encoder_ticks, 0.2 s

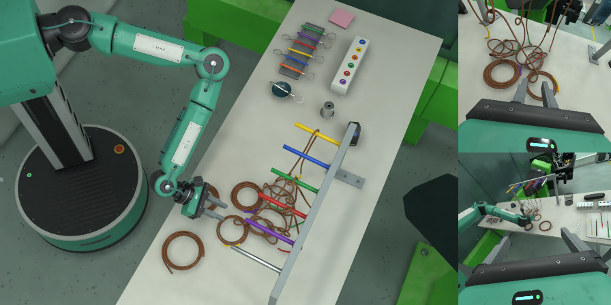R joints 56 24 -26 115 -96 80 5, 550 -28 1291, 20 88 -44, 93 -31 -20, 110. L joints 68 62 -99 104 18 -87 -62, 597 507 920, 45 69 -57, 84 -54 1, 30. Torso joints 718. Camera 1164 370 2454, -44 13 -89, 31 95 -1
2690,2319,1757,3358,958,2964,2099,110,2819,2754,926,3235,2256,1054,1348,30,718

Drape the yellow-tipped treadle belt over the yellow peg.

2692,2319,1757,3358,959,2965,2101,110,2828,2667,927,3167,2289,1024,1361,30,717
